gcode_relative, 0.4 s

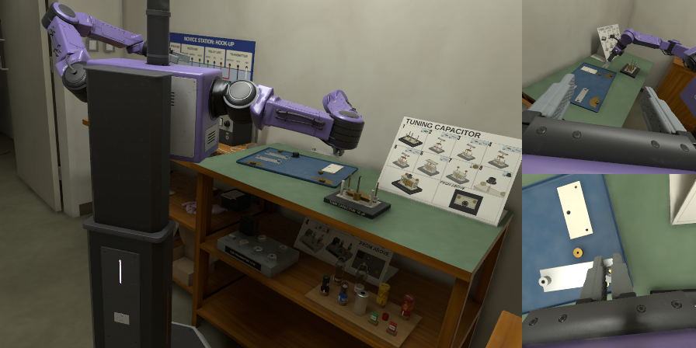R 475 -533 126, 39 -17 -90, -38 -92 1, 13. L 531 133 393, -3 -98 -19, -100 4 0, 94. Base. Camera -1029 -519 511, 93 17 -32, 21 -97 9

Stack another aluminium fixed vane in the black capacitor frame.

T1 G91 G1 X-72.3 Y-56.5 Z20.1 A-1.0 B0.5 C-1.8 S0.0
